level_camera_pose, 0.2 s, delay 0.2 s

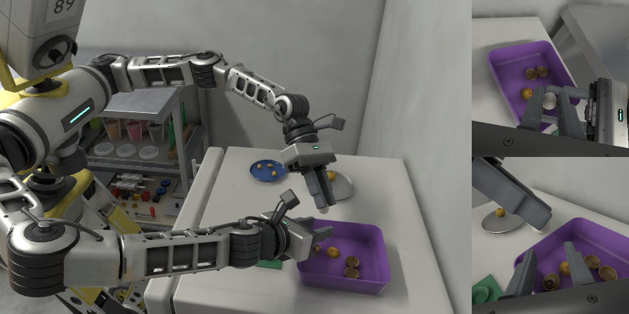R 151 541 534, 75 37 55, 64 -16 -75, 38. L 164 493 557, 27 63 -73, -76 -32 -57, 19. Base. Camera 1467, -2 56 83, 100 3 0
R538635383575537555564484425038 L541623389527563427424468443019 B500500500

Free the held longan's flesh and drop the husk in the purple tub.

R526631370 L540625386522559423449439439017
